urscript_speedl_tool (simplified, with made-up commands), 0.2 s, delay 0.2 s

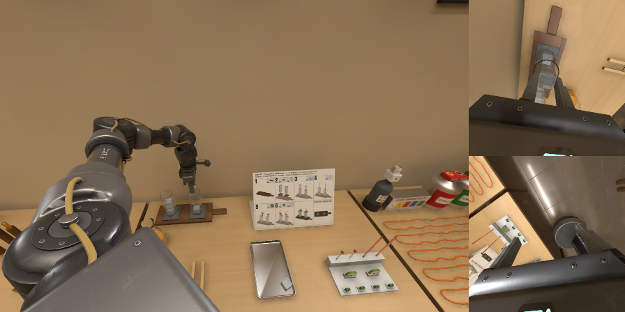R 596 473 -8, 0 100 0, -20 0 -98, 110. L -203 642 603, 0 100 0, 7 0 -100, 31. Base. Head 41 37. Camera 856, 0 60 80, 100 0 0

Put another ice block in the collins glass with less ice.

right: speedl(in_tool([0.000, 0.000, 0.000, 0.00, 0.00, 0.00]), a=5)
right: rq_move(0)
left: speedl(in_tool([0.000, 0.000, 0.043, 0.00, 0.00, 0.00]), a=5)
left: rq_move(196)
set_base([0.000, 0.000, 0.00])
set_head([0.00, 0.00])
